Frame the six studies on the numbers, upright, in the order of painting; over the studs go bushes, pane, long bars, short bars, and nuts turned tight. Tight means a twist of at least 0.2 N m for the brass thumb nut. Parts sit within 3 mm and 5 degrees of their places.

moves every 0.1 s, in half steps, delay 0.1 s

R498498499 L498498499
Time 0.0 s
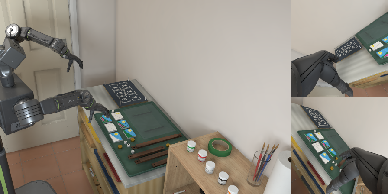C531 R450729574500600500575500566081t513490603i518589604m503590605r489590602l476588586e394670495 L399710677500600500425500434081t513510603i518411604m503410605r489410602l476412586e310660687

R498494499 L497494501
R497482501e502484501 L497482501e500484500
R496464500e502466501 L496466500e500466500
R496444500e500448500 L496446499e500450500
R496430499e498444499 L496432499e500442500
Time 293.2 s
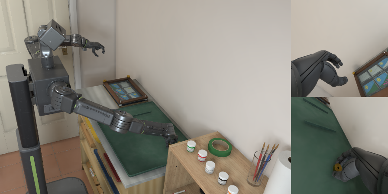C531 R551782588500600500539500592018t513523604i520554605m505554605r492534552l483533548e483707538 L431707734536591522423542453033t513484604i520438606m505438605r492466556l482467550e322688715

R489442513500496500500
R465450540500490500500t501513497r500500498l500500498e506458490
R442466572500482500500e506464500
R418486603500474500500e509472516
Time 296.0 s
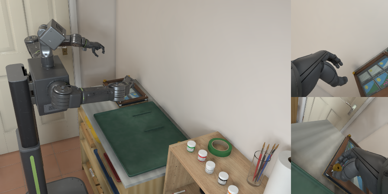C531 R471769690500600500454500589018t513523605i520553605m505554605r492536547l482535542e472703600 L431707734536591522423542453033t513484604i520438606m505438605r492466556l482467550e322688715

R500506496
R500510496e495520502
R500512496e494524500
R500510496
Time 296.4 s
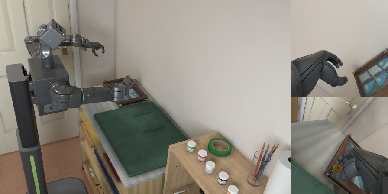C531 R471770689500600500454500589018t513523605i520553605m505554605r492536547l482535542e472705600 L431707734536591522423542453033t513484604i520438606m505438605r492466556l482467550e322688715

R500506496
hold
Rt502513496r499501500
hold
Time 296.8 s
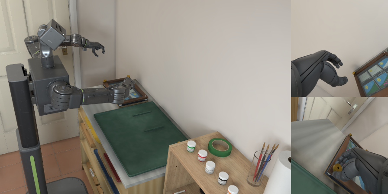C531 R471771689500600500454500589018t513523605i520553605m505554605r492536547l482535542e471707600 L431707734536591522423542453033t513484604i520438606m505438605r492466556l482467550e322688715

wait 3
R500498496
hold
hold
R500502496
R497506497500502500500
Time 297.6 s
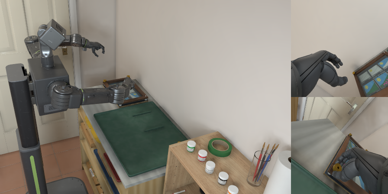C531 R471771689500600500454500589018t514523604i520553605m505554605r491536547l481535542e471707599 L431707734536591522423542453033t513484604i520438606m505438605r492466556l482467550e322688715

R499506497500516500500e502510490
R499504497501534498500
R500500496501560498500
R500498496501580498500
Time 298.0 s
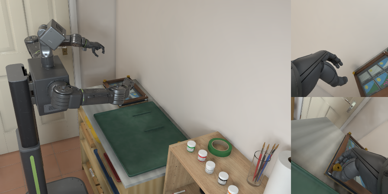C531 R471772689500600499464501593018t514523604i521553605m506554605r491536547l481535542e473706597 L431707734536591522423542453033t513484604i520438606m505438605r492466556l482467550e322688715

R498500495500594500500e512440496
R498500495501602503500e504468506
R498500495502608501500e496504505
R499498497504616500500e486546508
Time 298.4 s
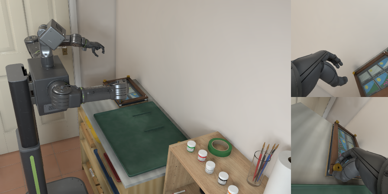C531 R471772689500600498512502599018t513524604i521554605m506555605r491536547l481535542e475699597 L431707734536591522423542453033t513484604i520438606m505438605r492466556l482467550e322688715

R499498497503622497500e469584514
R501498498503626497500e451598526
R501498496503624499500
R500500496501614498500
